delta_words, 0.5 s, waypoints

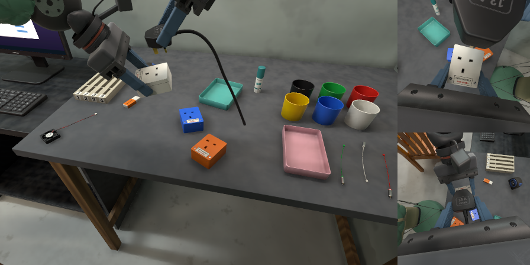R -65 136 436, -56 82 7, -9 -14 99, 49. L -116 244 444, 59 78 17, 9 15 -98, 60. Camera 432, 0 67 74, 100 0 0

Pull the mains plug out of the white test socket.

R down 1 away 1 tipaway 0 close 10 L left 1 away 1 tipaway 0 close 10
